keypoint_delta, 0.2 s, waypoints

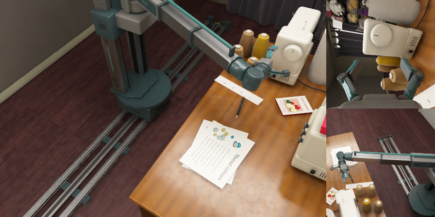R 445 852 1008, 60 21 77, 7 95 -31, 96. Camera 1836, -4 75 66, 100 5 0

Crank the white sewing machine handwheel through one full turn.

R555533492484458494493466536
